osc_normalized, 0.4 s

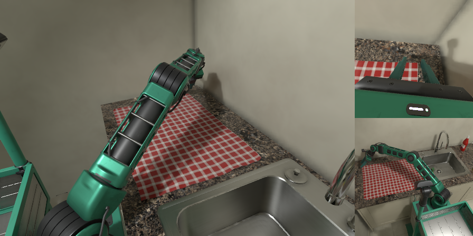R 861 638 960, 7 64 -77, 100 -9 2, 50. Camera 396 -430 1444, 30 81 -51, 92 -38 -5

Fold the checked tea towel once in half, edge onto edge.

[-0.009, 0.003, -0.166, -0.010, 0.030, 0.028, 0.47]
